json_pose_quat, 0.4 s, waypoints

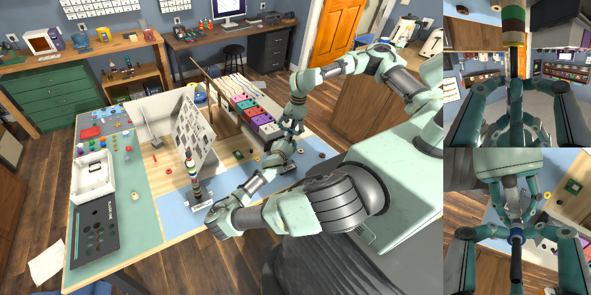R 461 -50 243, -1 0 -100, 100 -5 -1, 25, tips 0 -22 132, 18 9 132, -18 9 131. L 463 -46 195, 58 -80 -18, 65 58 -49, 27, tips 0 17 138, 20 -16 151, 19 10 120. Base. Camera -75 504 857, 66 -27 -70, -42 -91 -5
{"right": {"position": [0.461, -0.050, 0.243], "rotation": [0.003, -0.725, -0.689, 0.001], "gripper": 0.025, "thumb": [0.000, -0.022, 0.132], "index": [0.018, 0.009, 0.132], "middle": [-0.018, 0.009, 0.131]}, "left": {"position": [0.463, -0.046, 0.195], "rotation": [0.477, 0.161, 0.750, -0.429], "gripper": 0.027, "thumb": [0.000, 0.017, 0.138], "index": [0.020, -0.016, 0.151], "middle": [0.019, 0.010, 0.120]}, "base": [0.000, 0.000, 0.000]}

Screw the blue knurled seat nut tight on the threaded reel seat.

{"right": {"position": [0.461, -0.051, 0.243], "rotation": [0.002, -0.928, -0.374, 0.001], "gripper": 0.010, "thumb": [0.000, -0.013, 0.128], "index": [0.006, 0.002, 0.124], "middle": [-0.006, 0.002, 0.124]}, "left": {"position": [0.460, -0.048, 0.196], "rotation": [0.475, 0.161, 0.749, -0.432], "gripper": 0.012, "thumb": [0.000, 0.003, 0.130], "index": [0.009, -0.003, 0.146]}}
